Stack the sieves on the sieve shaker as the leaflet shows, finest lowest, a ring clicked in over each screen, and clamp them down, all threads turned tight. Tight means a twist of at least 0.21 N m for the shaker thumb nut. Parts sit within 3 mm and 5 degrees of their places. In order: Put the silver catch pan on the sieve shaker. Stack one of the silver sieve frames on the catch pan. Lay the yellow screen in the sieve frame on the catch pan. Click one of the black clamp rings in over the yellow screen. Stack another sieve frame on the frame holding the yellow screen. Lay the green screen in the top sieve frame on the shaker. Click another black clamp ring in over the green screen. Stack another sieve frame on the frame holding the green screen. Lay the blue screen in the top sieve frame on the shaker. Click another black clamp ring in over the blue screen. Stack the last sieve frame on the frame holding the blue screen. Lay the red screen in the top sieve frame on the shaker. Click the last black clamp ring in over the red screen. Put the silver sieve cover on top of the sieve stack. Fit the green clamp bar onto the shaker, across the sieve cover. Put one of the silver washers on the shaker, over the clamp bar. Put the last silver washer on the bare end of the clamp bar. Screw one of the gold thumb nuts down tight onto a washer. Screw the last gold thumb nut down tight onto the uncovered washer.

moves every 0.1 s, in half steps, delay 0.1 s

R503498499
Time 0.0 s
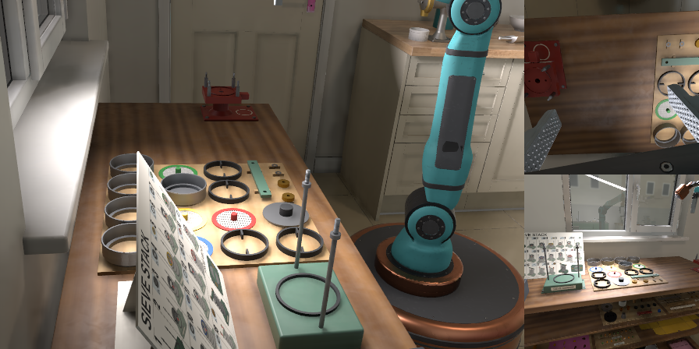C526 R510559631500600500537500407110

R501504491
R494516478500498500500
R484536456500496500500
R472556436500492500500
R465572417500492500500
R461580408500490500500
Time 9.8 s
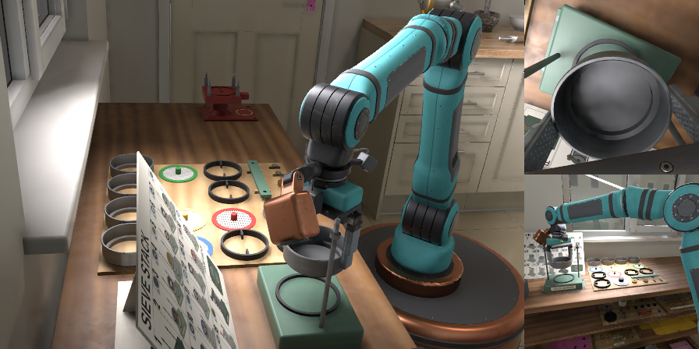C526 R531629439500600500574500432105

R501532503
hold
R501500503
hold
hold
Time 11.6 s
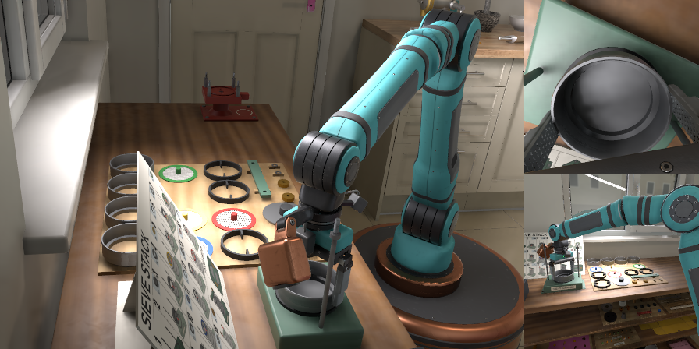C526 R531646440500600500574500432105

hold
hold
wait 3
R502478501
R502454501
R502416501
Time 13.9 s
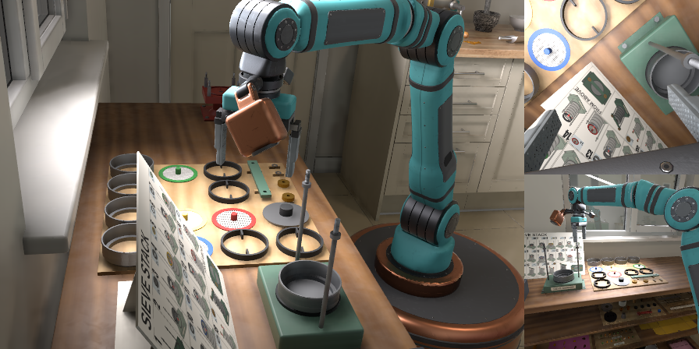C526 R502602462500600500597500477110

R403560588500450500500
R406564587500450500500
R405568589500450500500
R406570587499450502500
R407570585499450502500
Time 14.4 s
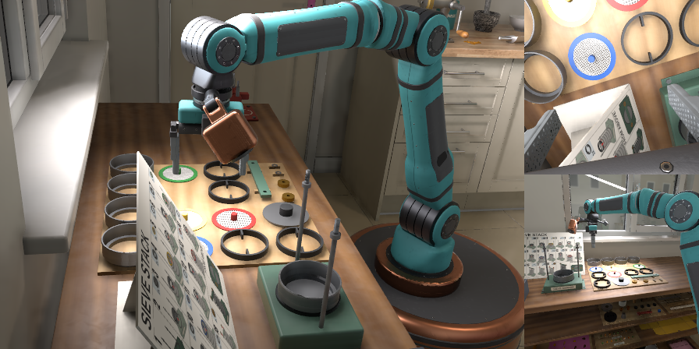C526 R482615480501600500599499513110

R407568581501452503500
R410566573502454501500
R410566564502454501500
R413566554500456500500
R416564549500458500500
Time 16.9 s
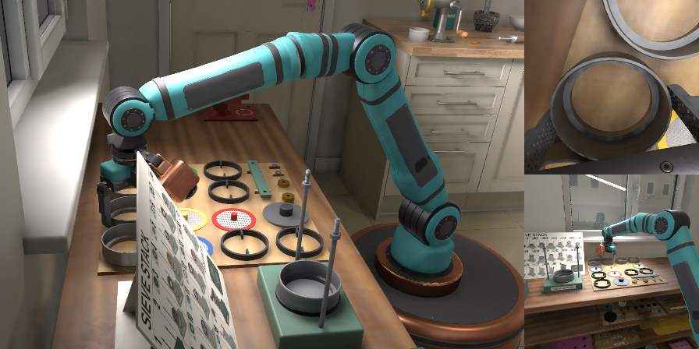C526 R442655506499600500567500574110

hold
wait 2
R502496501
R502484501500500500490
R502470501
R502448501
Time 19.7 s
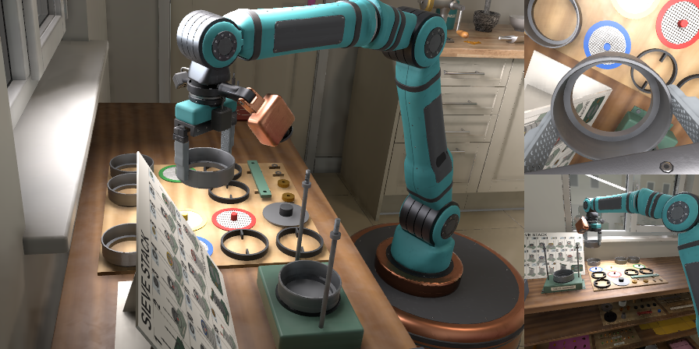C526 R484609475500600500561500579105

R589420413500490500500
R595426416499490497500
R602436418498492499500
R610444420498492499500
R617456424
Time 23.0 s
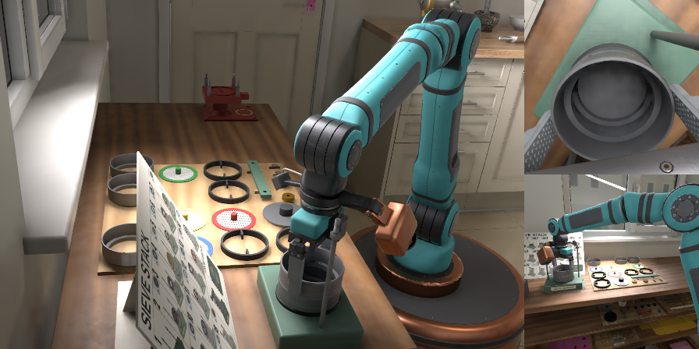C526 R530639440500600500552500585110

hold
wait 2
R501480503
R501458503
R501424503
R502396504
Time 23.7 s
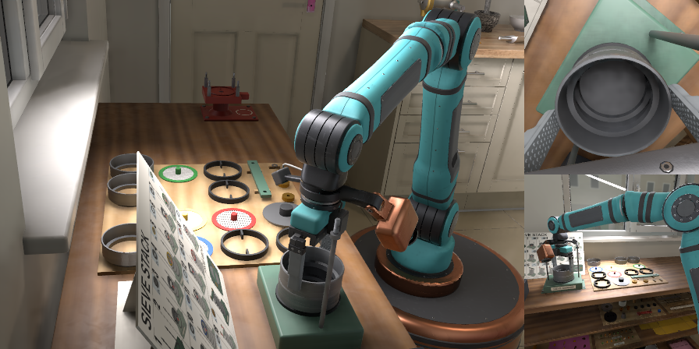C526 R530636440500600500552500585110

R502376501
R501364503
R497362505
R493362512
R474376533
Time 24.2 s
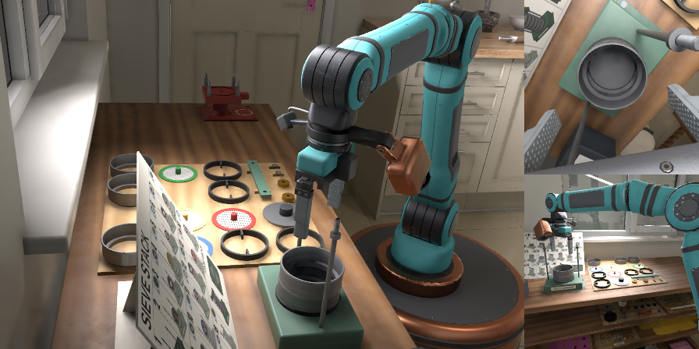C526 R530610440500600500552500585110

R454396556500498500500
R432434583
R419468596500496500460
R413500602502496501460
R413522602502496501460
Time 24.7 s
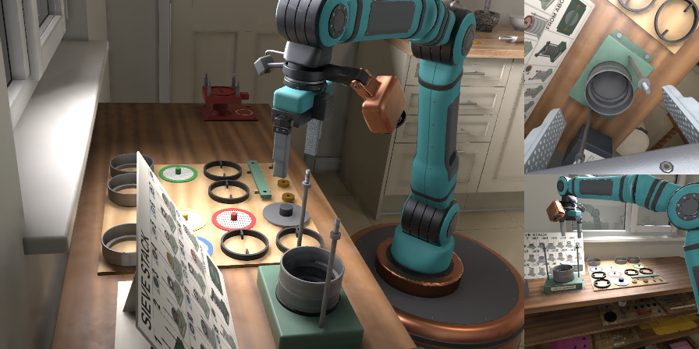C526 R519594454500600499551500586089

R417542600502498501460
R421558597500498500472
R424572592500498500500
R427580587500496500500
R428584585
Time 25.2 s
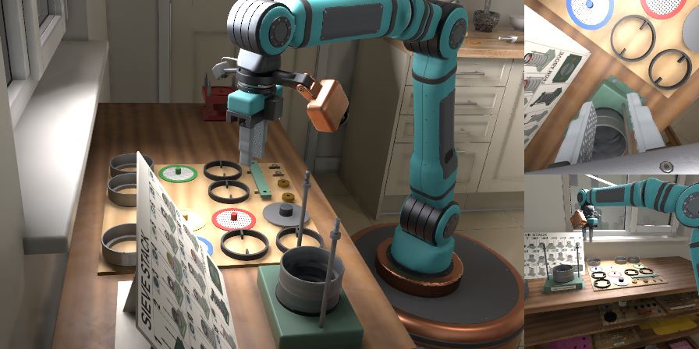C526 R501605474501600500549500587032

R431584585502496501500
R430582586
R431582585
R431582585499498502500
R431584585499496502500
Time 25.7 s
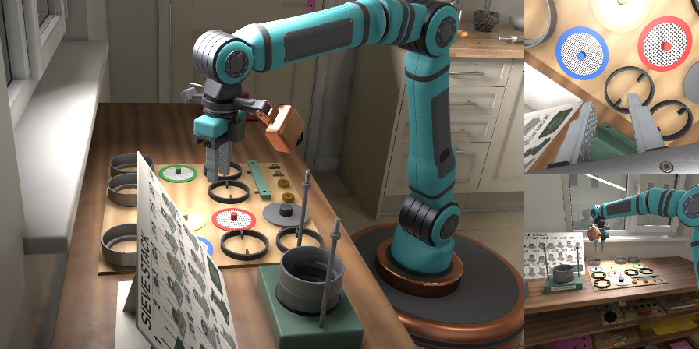C526 R486623491501600500547500588032

R431584585
R432584583
R439588573502498501500
R452586560
R471576539
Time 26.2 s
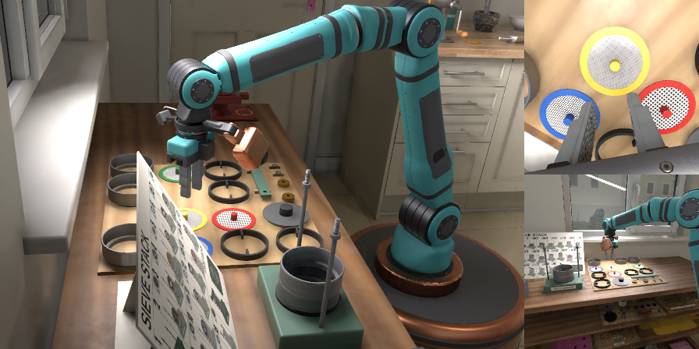C526 R472641507500600500545500590032

R486558520
R498532508
R501512503
hold
hold
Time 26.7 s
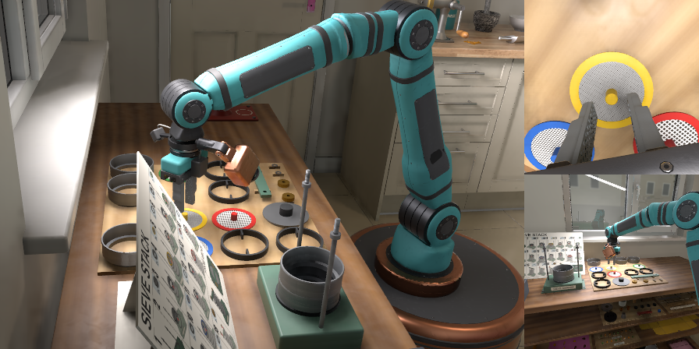C526 R469651511500600500544500590032

R502512501
R502526501
R502536501
R502534501
R502522501
hold
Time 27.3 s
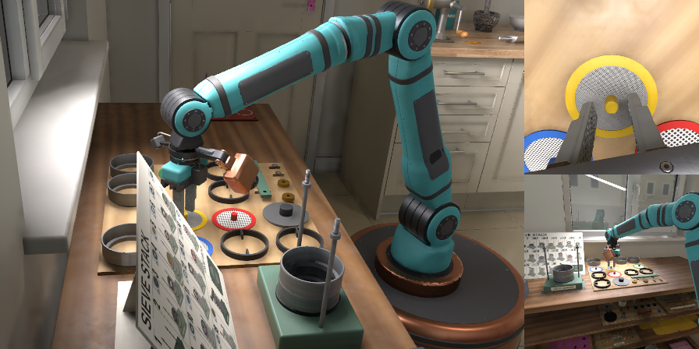C526 R469656511500600500544500590032

hold
hold
R502498501500500500474
hold
hold
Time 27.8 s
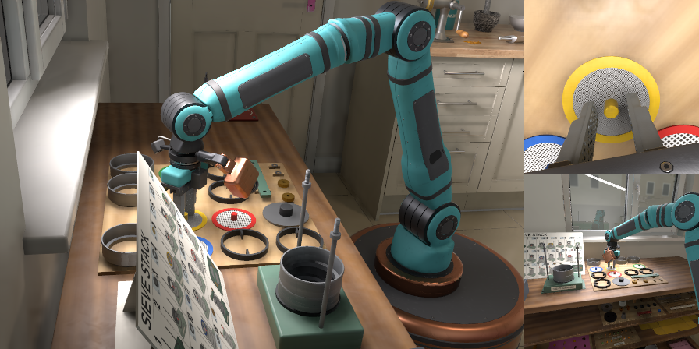C526 R470658511500600500544500590020

hold
R501490503
R501478503
R501460503
R502442501
R502436501
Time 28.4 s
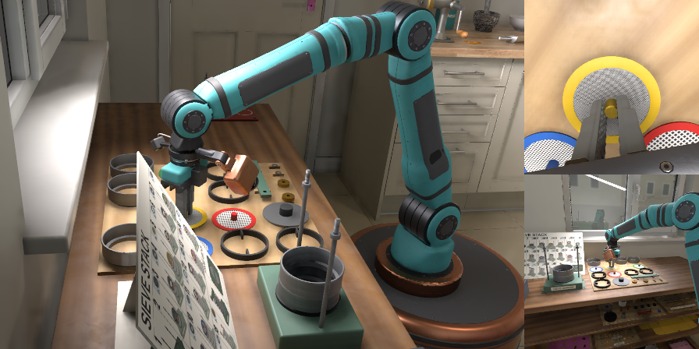C526 R470656511500600500544500590013

R500442500
R502460501
hold
R502490501
hold
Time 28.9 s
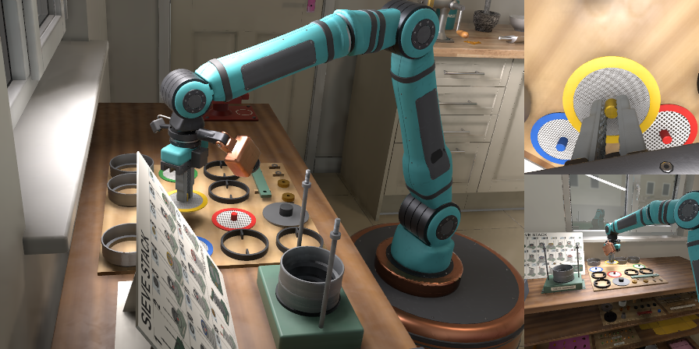C526 R469646511500600500544500590013

hold
R509486492
R521472480
R537450459
R552432442
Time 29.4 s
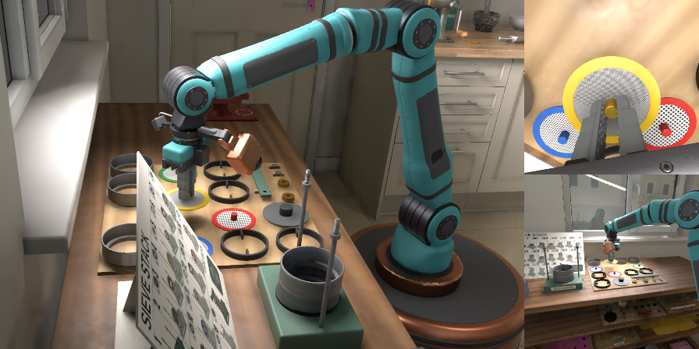C526 R471643509500600501544500590013

R563418430
R569410424
R573406422
R571406421
R571408421
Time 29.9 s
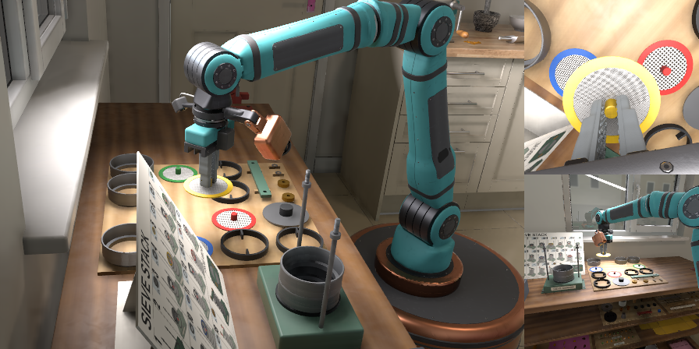C526 R484626494499600501544500590013

R571406421
R571406421
R573406422
R573408422
R573410422
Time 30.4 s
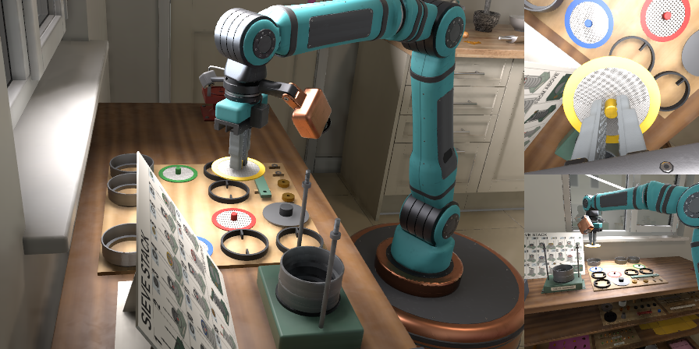C526 R499607477500600501545499590013

R576418417
R580430412
R584448406
R589466401
R589492401
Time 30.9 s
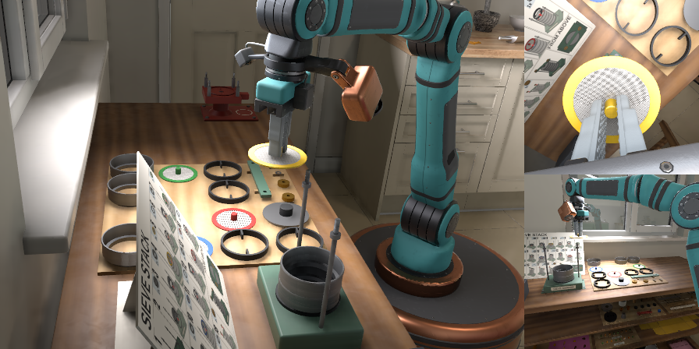C526 R515593458499600501545499590013

R587520405
R570560423
R550594446
R528620472
R515630490
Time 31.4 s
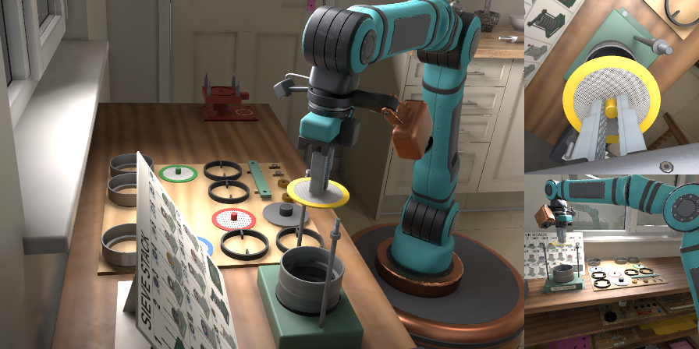C526 R530602441500600501545499590013

R505628499
R501618503
R501594503
R501566505
R502534504
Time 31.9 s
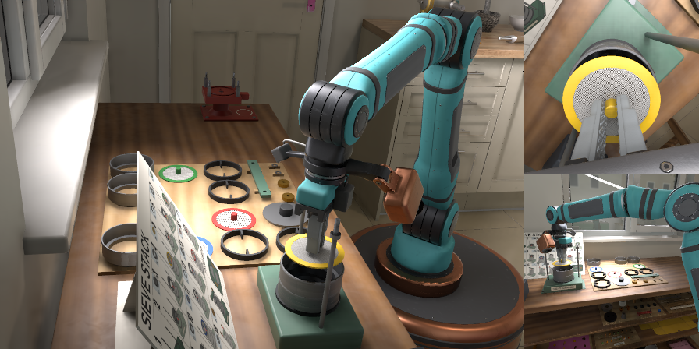C526 R531627440500600501544499590013

hold
hold
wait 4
R500496504
hold
hold
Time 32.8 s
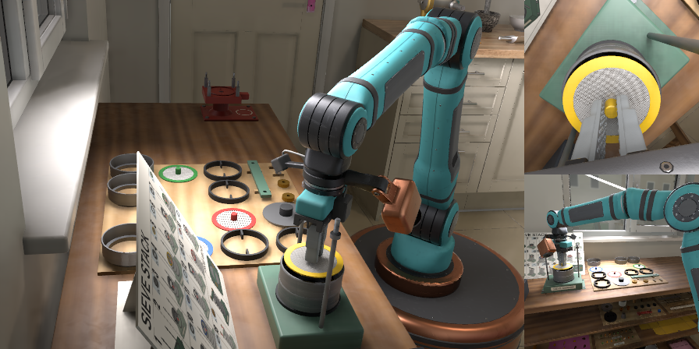C526 R531631440500600501544500590013

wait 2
R502506501
R502518501
R502532501
R501540503
R501536503
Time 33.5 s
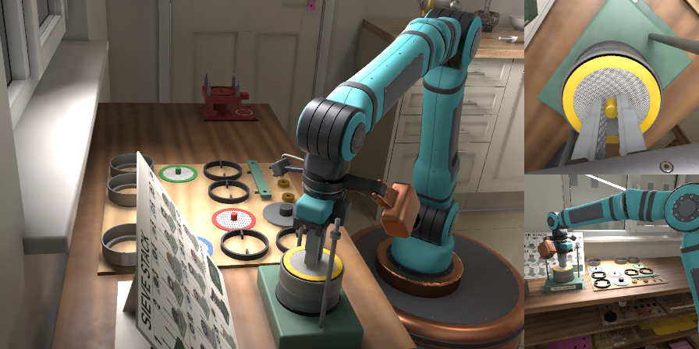C526 R531633440500600501544500590013

R501528503
hold
R501506503498500499515
hold
hold
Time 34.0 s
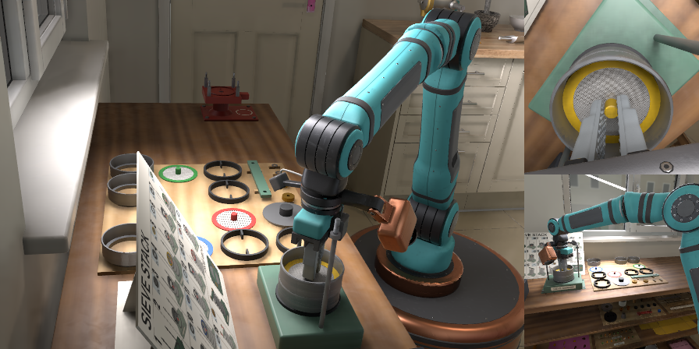C526 R531639440500600500544500590023

hold
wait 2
R502478501
R502454501
R502418501
R502390504
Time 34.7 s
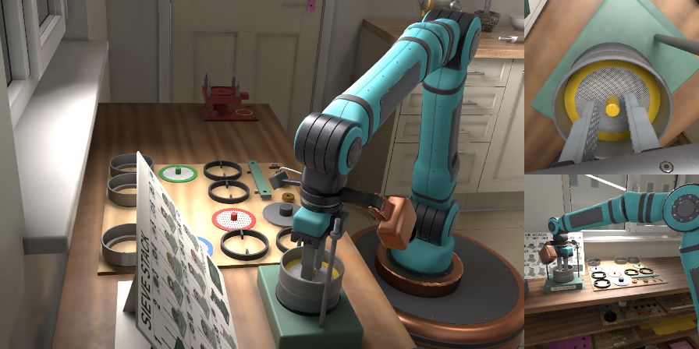C526 R531637440500600500544500590028

R501368503
R503358506
R518364522
R533384542502500501530
R557438570
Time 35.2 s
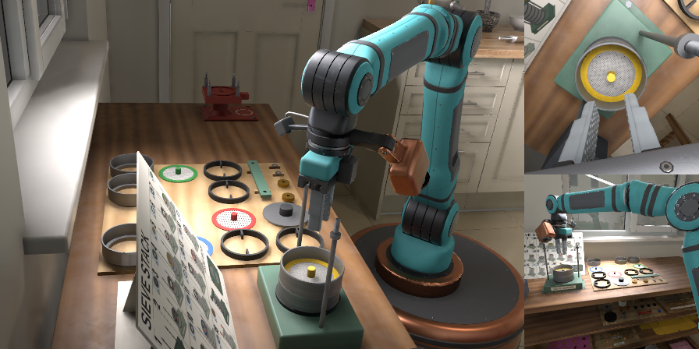C526 R531612441500600500544500590028

R570492591
R571546601500500500500
R562572605
R542588603
R522596603
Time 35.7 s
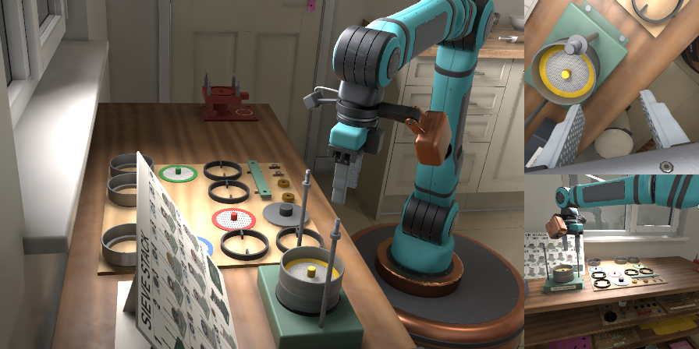C526 R544610458500600500544500590058

R494602598
R474604593
R456606588
R449604584
R448600578
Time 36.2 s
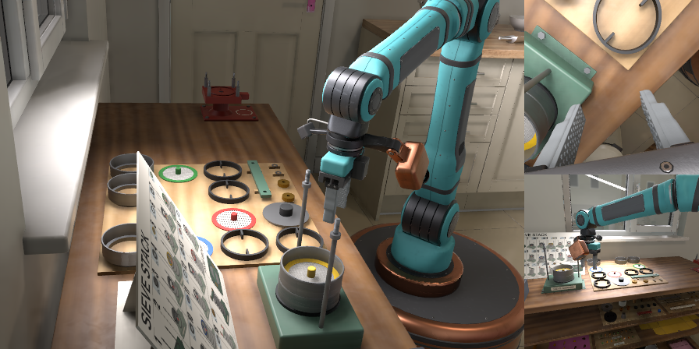C526 R543632478500600500544500590058

R451592573
R462574559
R472552544
R484528523
R493510512
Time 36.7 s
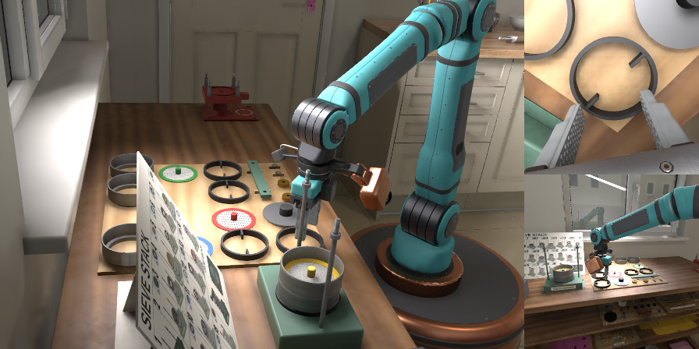C526 R534650491500600500544500590058

hold
hold
hold
R497510505
R493522508
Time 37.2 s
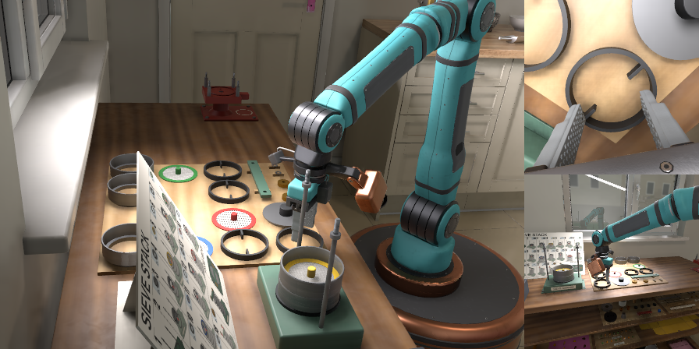C526 R532652493500600500544500590058

R493532508
R497532505
R501522503
R501510503500500500515
hold
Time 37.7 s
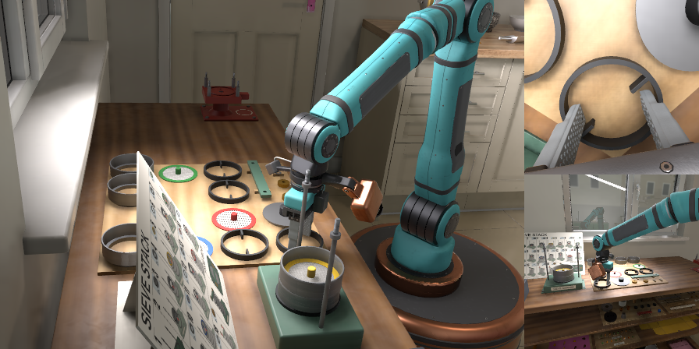C526 R531658493500600500544500590058

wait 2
R502496501
R502486501
R502474501
R501458503
R501450503
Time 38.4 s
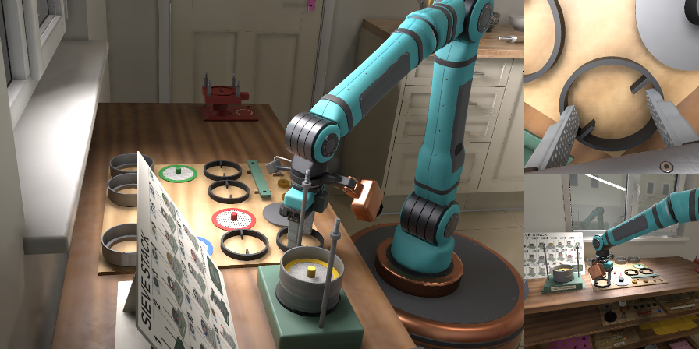C526 R532657493500600500544500590069

R501452503
R502460501
hold
R502486501
hold
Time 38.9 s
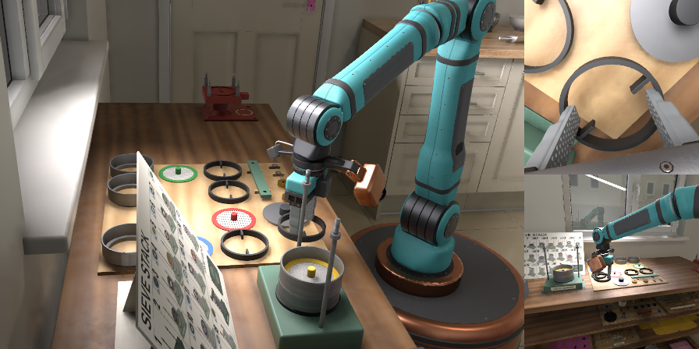C526 R531649493500600500544500590069

hold
R507484492499498502513
R513470477
R526444455
R535426439500498500500
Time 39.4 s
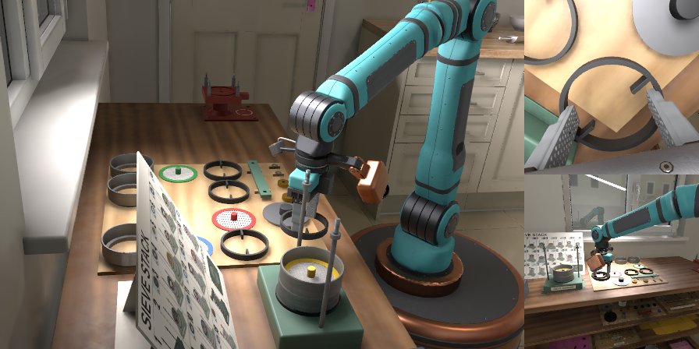C526 R533646491499600500544500590070

R541408424500496500500
R545400418
R547398414498496499500
R549396415498496499500
R544396415498496499500
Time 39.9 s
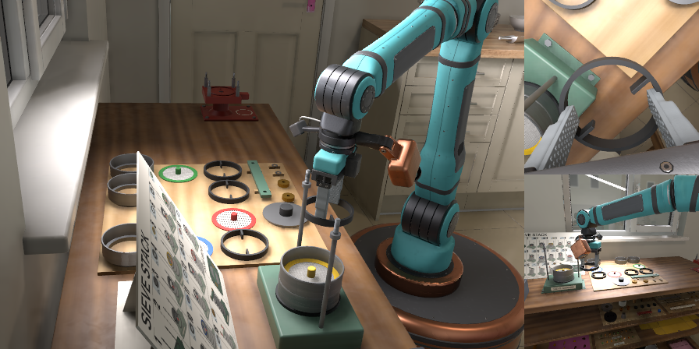C526 R541627475499600500542500591071

R539396412500496500500
R518398409500494500500
R494402406
R458414409498494499500
R433434413
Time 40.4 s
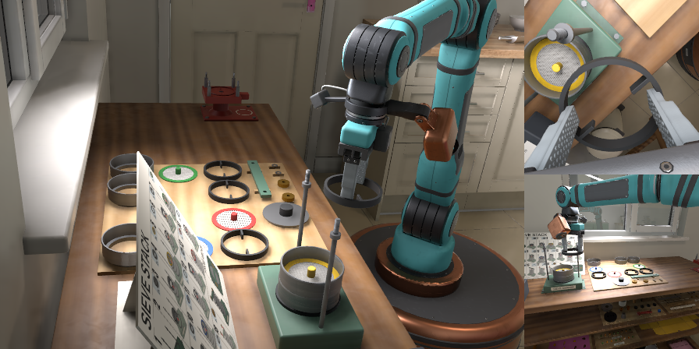C526 R546606456499600500539500592071

R419478421498496499500
R422526432
R443578455500498500500
R468612479
R490624497
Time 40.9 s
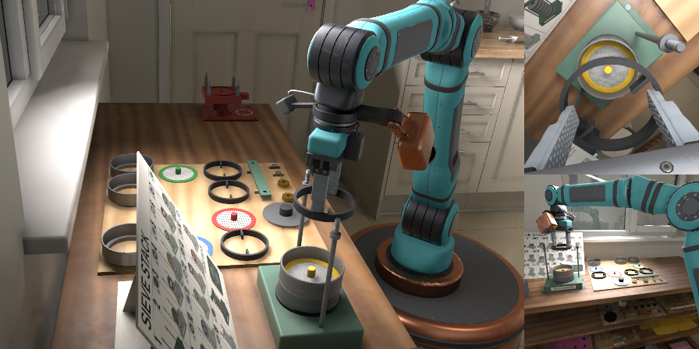C526 R531608441500600500537500593071

R499620502
R501596503
R501568503
R501536503
hold
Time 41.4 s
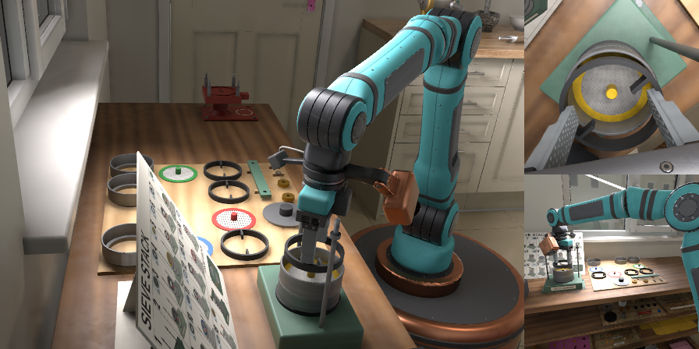C526 R531630440500600500536500593071

hold
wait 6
R501508503
R501520503
R501532503
R502538501
